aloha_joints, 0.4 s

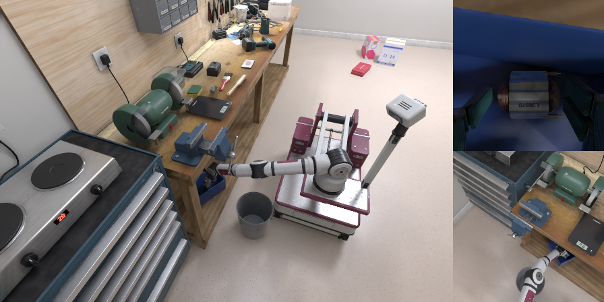R joints 69 99 -51 39 -118 -38 6, 407 -758 54, -11 -34 -93, -95 32 -1, 84. Torso joints 8. Camera 1288 -194 1428, -64 -29 -71, -38 92 -3
[1.206, 1.731, -0.889, 0.686, -2.066, -0.663, 0.106, 0.70, 0.008]

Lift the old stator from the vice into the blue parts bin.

[1.155, 1.646, -0.866, 0.834, -2.039, -0.617, 0.022, 0.70, 0.008]
